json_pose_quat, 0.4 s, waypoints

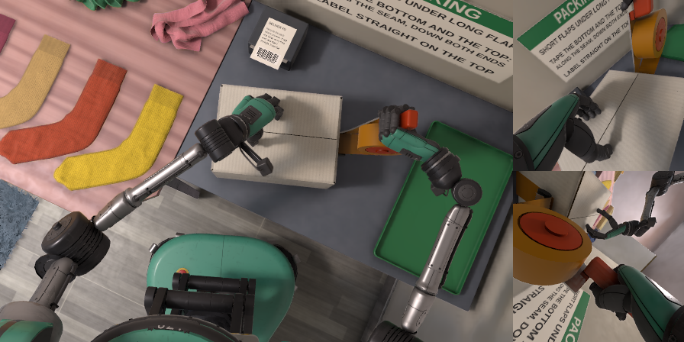R 540 -376 292, 99 12 -10, -12 99 -8, 0, tips 37 72 96, 17 34 94, 6 30 77, -8 26 74, -19 27 80. L 493 -125 150, -4 -10 -99, -84 55 -2, 60, tips 15 -9 124, 21 -84 126, 4 -84 125, -12 -85 122, -27 -83 111. Base. Camera 269 -131 1199, 12 2 -99, 8 -100 -1
{"right": {"position": [0.540, -0.376, 0.292], "rotation": [0.670, -0.073, 0.739, 0.012], "gripper": 0.000, "thumb": [0.037, 0.072, 0.096], "index": [0.017, 0.034, 0.094], "middle": [0.006, 0.030, 0.077], "ring": [-0.008, 0.026, 0.074], "little": [-0.019, 0.027, 0.080]}, "left": {"position": [0.493, -0.125, 0.150], "rotation": [0.042, 0.475, -0.878, 0.037], "gripper": 0.060, "thumb": [0.015, -0.009, 0.124], "index": [0.021, -0.084, 0.126], "middle": [0.004, -0.084, 0.125], "ring": [-0.012, -0.085, 0.122], "little": [-0.027, -0.083, 0.111]}, "base": [0.000, 0.000, 0.000]}

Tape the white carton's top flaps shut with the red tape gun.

{"right": {"position": [0.544, -0.370, 0.306], "rotation": [0.669, -0.059, 0.741, 0.024], "thumb": [0.032, 0.084, 0.084], "index": [0.017, 0.034, 0.095], "middle": [0.005, 0.031, 0.074], "ring": [-0.008, 0.026, 0.070], "little": [-0.017, 0.024, 0.077]}, "left": {"position": [0.492, -0.123, 0.141], "rotation": [0.044, 0.474, -0.878, 0.036], "gripper": 0.062, "thumb": [0.015, -0.010, 0.125], "index": [0.021, -0.085, 0.126], "middle": [0.004, -0.088, 0.127], "little": [-0.028, -0.087, 0.109]}}
